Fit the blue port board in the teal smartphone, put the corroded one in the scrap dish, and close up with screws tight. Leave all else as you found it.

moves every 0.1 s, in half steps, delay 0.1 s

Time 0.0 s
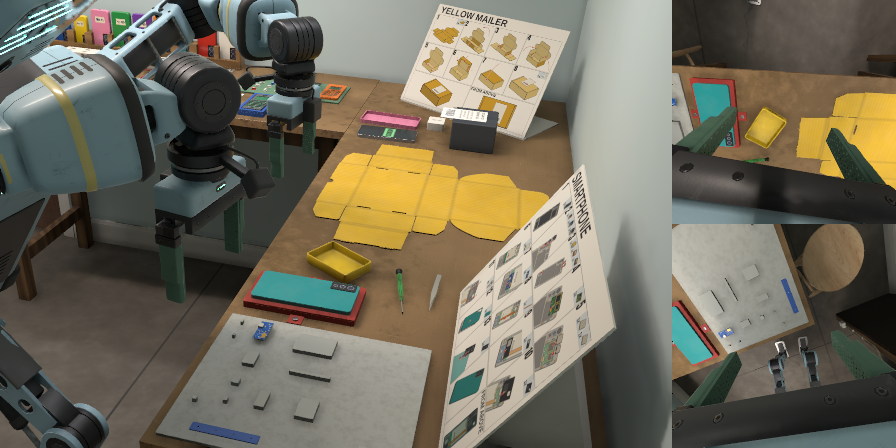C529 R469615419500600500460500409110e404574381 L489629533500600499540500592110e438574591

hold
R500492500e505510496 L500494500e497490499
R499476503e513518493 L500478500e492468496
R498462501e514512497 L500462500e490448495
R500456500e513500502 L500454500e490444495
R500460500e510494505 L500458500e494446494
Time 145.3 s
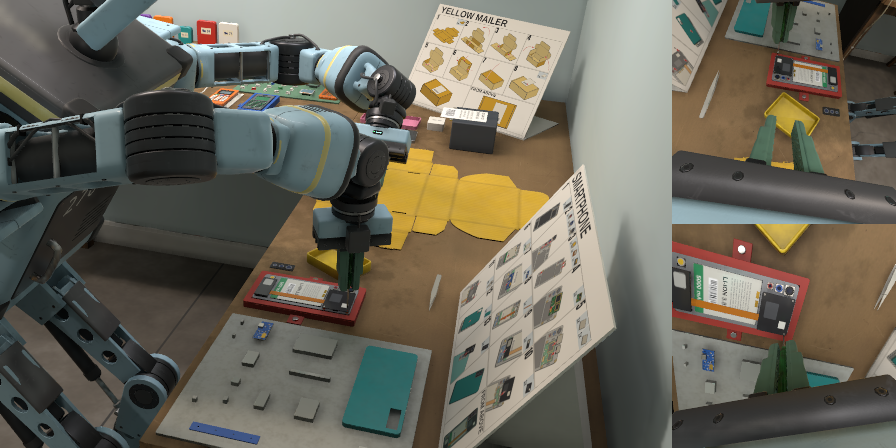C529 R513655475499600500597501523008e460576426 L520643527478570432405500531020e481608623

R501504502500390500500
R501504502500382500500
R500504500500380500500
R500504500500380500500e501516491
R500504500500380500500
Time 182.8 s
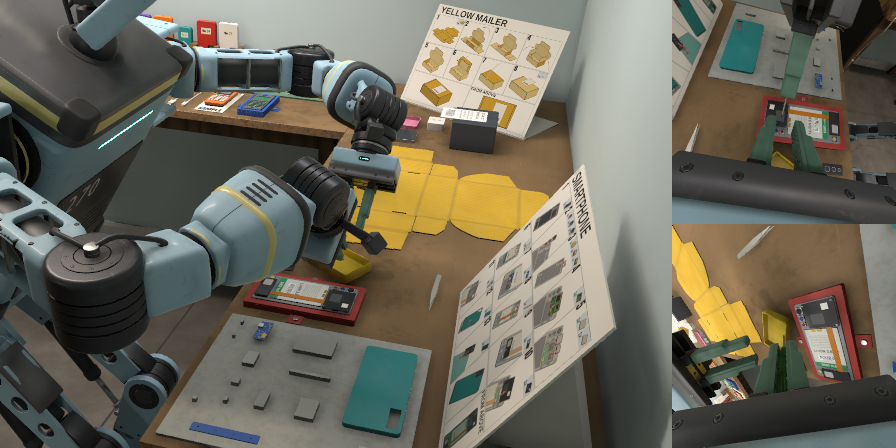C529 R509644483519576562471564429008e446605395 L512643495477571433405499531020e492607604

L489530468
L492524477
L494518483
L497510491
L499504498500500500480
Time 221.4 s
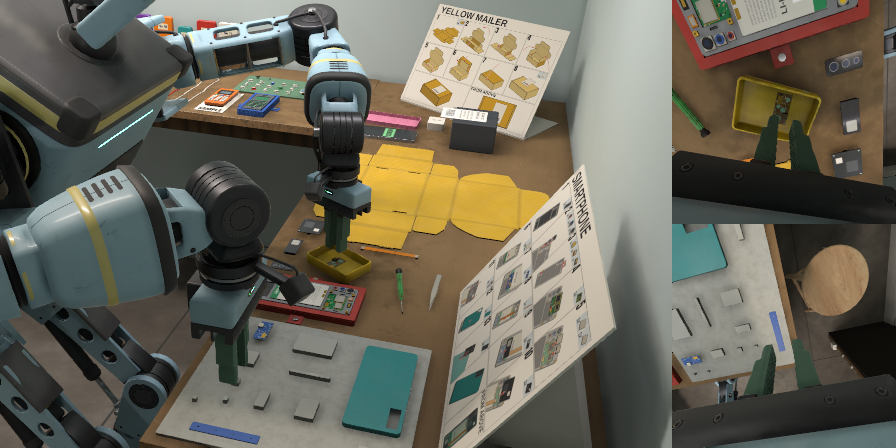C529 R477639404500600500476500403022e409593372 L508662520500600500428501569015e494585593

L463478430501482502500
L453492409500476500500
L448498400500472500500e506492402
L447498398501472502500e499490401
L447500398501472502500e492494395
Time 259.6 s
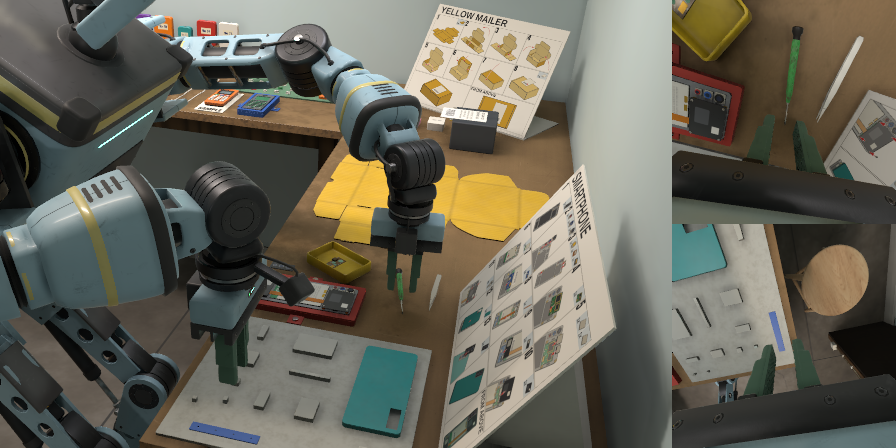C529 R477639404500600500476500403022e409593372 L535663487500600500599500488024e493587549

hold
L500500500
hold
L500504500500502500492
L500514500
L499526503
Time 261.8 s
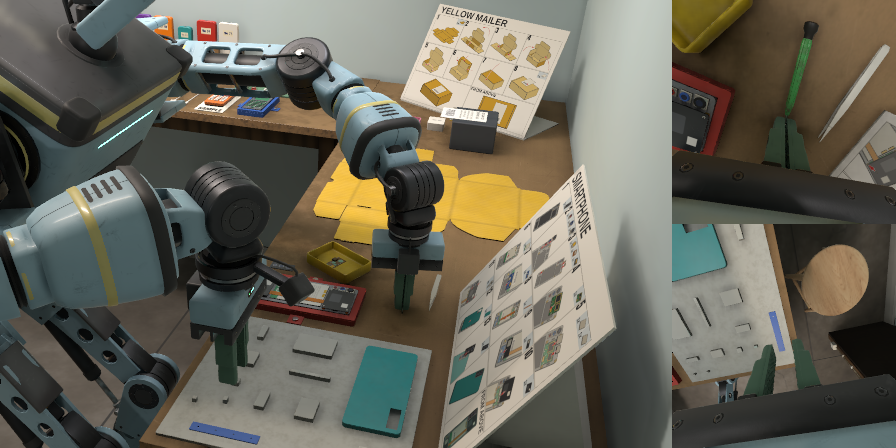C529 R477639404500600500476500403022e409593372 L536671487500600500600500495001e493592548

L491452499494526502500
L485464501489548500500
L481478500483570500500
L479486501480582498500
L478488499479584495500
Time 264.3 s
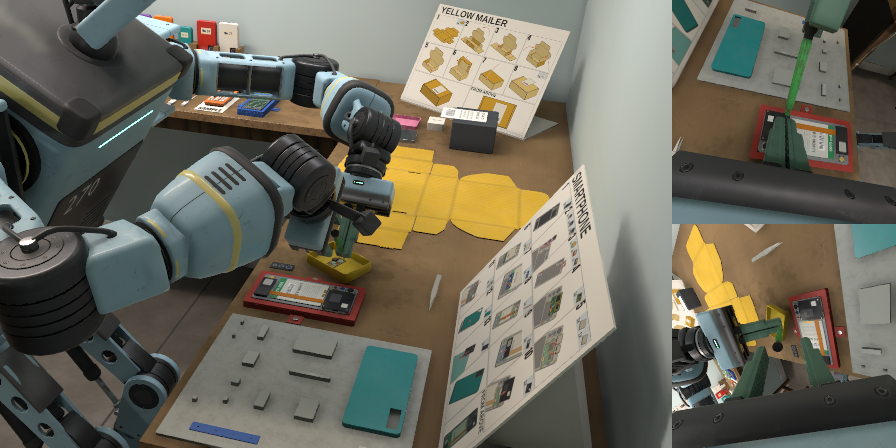C529 R506631471521575563477567429040e438600386 L510649487478571433405499530001e494610597

R507530525 L500500500500500500500
R505518515
R503508508
hold
hold
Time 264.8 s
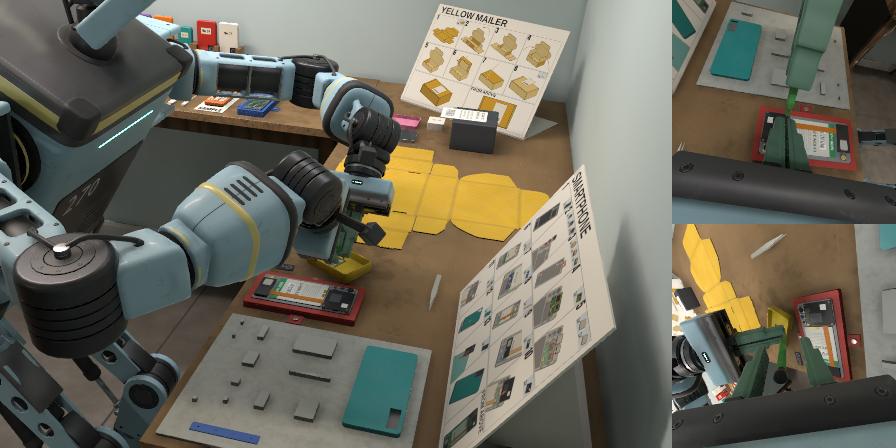C529 R508638478521574564477567430040e441603390 L510649487478570433405500531001e494611597

R501506504498500501482
R503510508
R505514513496500501500
R505520520
R505520520498500501500e513498512
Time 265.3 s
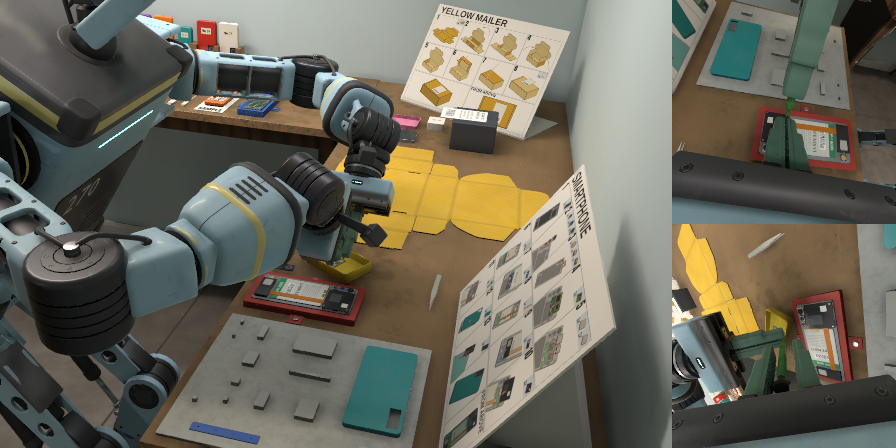C529 R509640480520575563476566428022e443603391 L510649487478571433405500531001e494611597

R505518515
R505512513
R503510508
R501506504
hold
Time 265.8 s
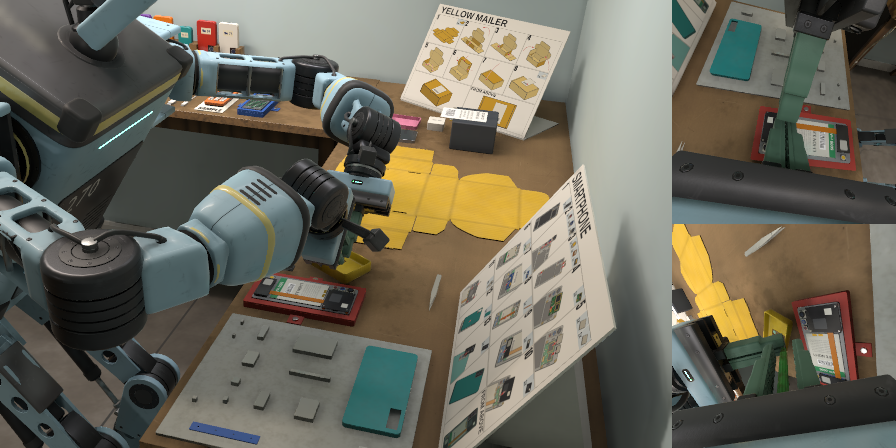C529 R510644483520576562476565428022e446604394 L510649487478571433405500531001e494611597

hold
R499500503500500500478
hold
hold
R500502500
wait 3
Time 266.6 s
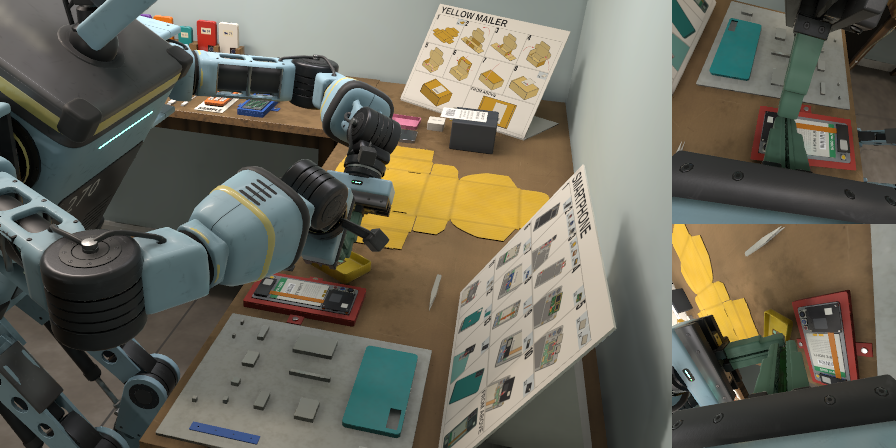C529 R510644483520576562476565428008e446604394 L510649487478571433405500531001e494611597

hold
L500498500500500500519
hold
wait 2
L502496506
L505486515
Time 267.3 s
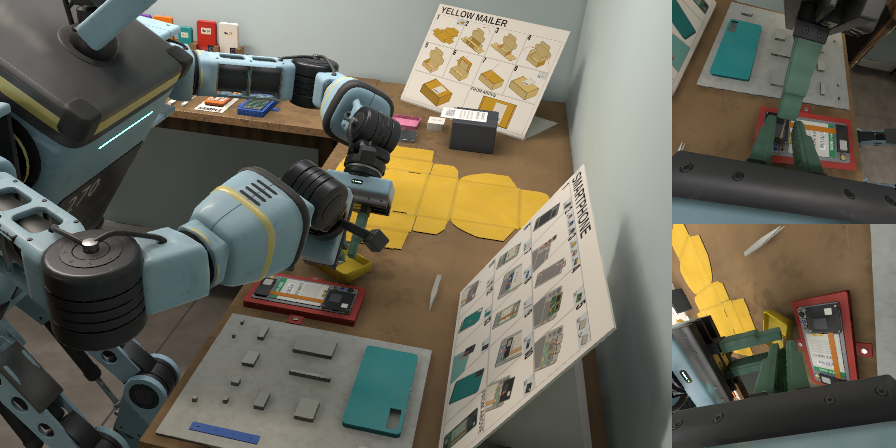C529 R510644484520576562476565428008e446604394 L510649487478571433405500531020e494611597

L509476533
L514474557
R501500502496498499500 L520478582
R499500503489496500500 L526488603e468490573
R498502505478490499500 L527498613
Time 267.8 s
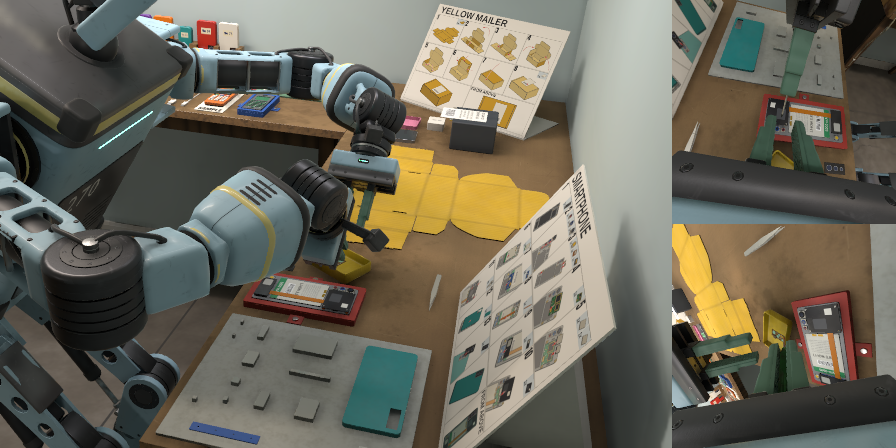C529 R510644484520576561477565427008e446604395 L513643499478571433405500531020e491609606

R496504508465482497500 L525500612
R496506512457476498500 L521502595
R496504512453472500500 L516500564
R495504510452470502500 L510500535
R494502508451470505500
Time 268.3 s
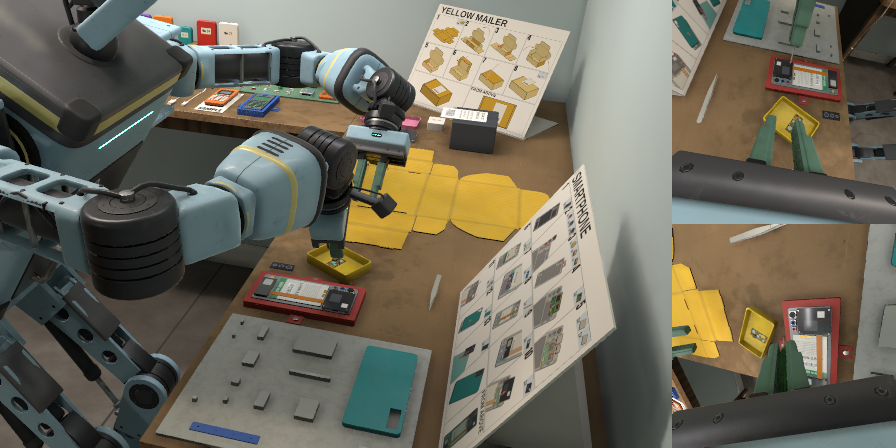C529 R509645486512592537492538408008e455595406 L519643526478570433405500531020e482609622

R495504510456472507500
R495510510462476507500e527472575
R496520506472482506500
R499532503486490503500
R500536500496496501500
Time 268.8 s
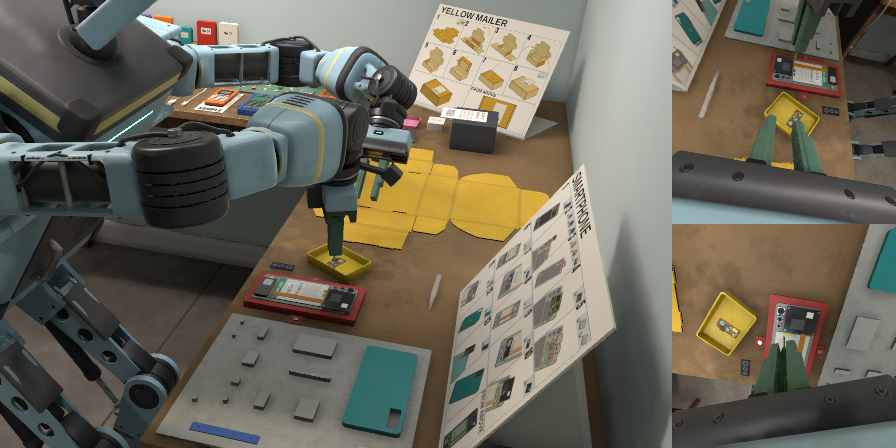C529 R507648489501600502515502401008e463587425 L520643527477570433405500531020e482609623

R500526500 L500500500
R498514501500500500500
R498506501
hold
hold
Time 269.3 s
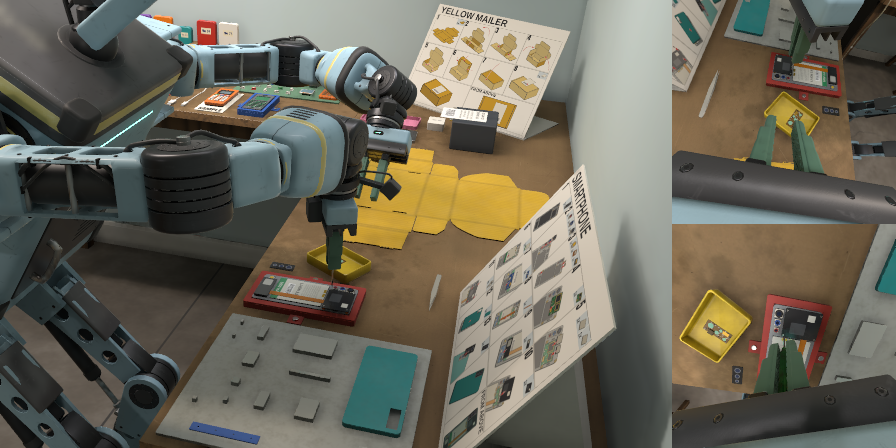C529 R507654489500600500517500401008e464590426 L520643527477570433405500531020e482609623

R500504500
R501508502
R501514502
R501514502500508500500
R500510500500550500500
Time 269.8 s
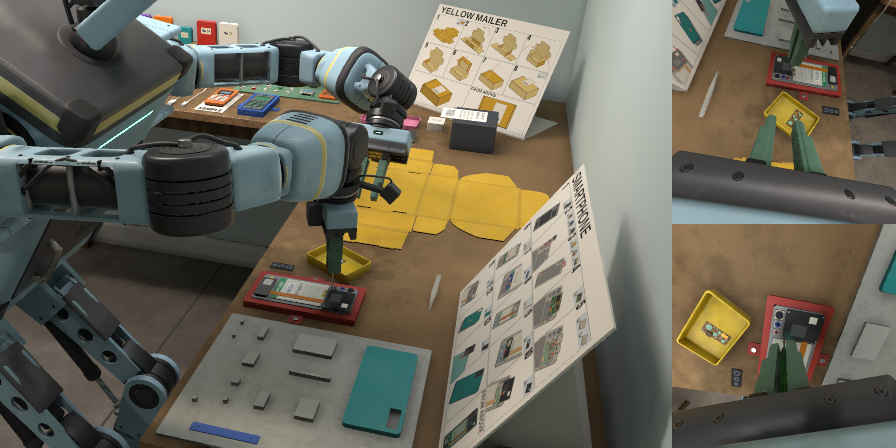C529 R507655489500600500516500401008e464591427 L520643527477570433405500531020e481609623

R499510498500594500500
R499510498500612500500e498488501
R497510499500614500500
R497510499502614499500
R497510499502614499500
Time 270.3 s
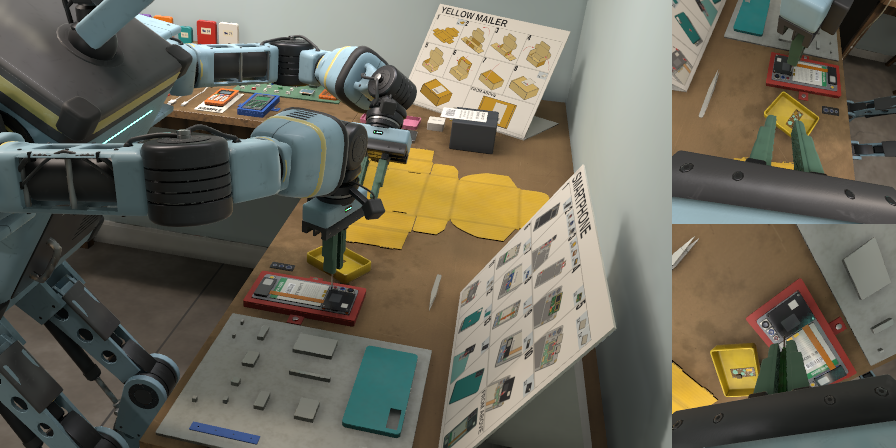C529 R507655489500600499433500425008e464588427 L520643527477570433405500531020e481608623

R497510499503614501500e498492501
R497510499501614502500e499490504
R499510498501616502500e501488508
R500510500500618500500
R500510500500620500500
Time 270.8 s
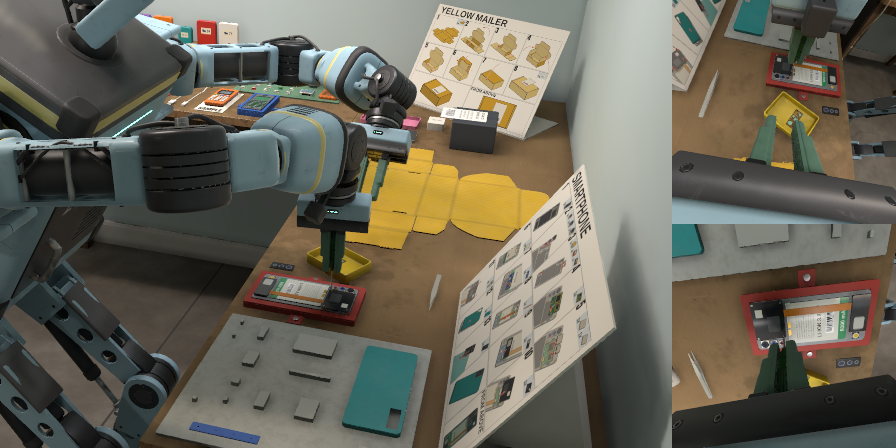C529 R507655489500600500403500523008e463585428 L520643527477570433405500531020e481608623

R498510501500620500500
R500510500500620500500
R500510500500620500500e497480510
R500510500500620500500
R500510500500620500500
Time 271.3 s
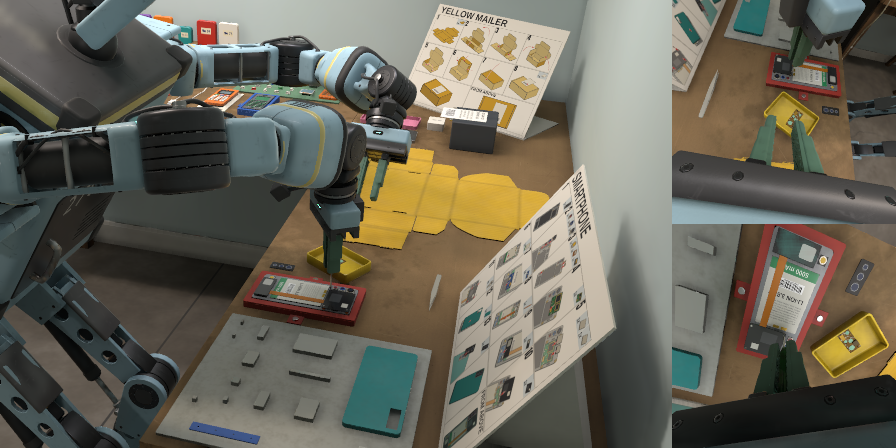C529 R507655489500600500479500598008e463581430 L520643527477570433405500531020e481609623

R500510500500618500500
R499510498500618500500
R501510497500620500500e498478518
R501510497501618502500e496476518
R501510497501584502500e499486515
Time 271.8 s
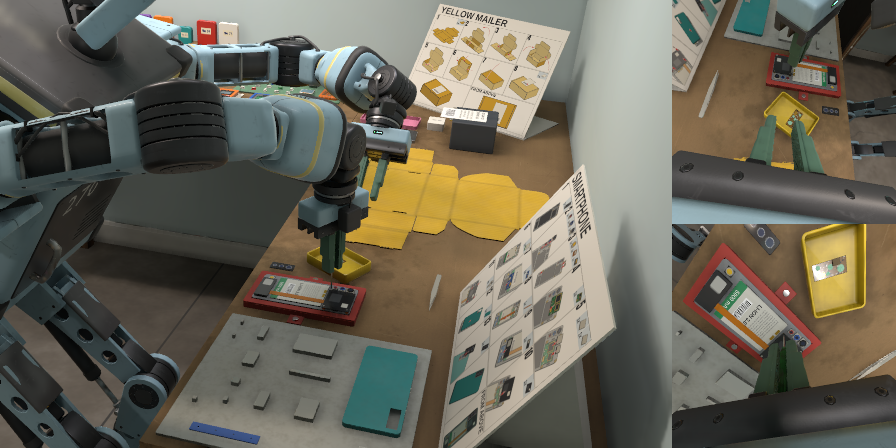C529 R507655489501600500579499562008e462575433 L520643527477570433405500531020e481609623

R499510498498536501500e500498506
hold
hold
R499498498
R499490498500492500500
R500488500500452500500
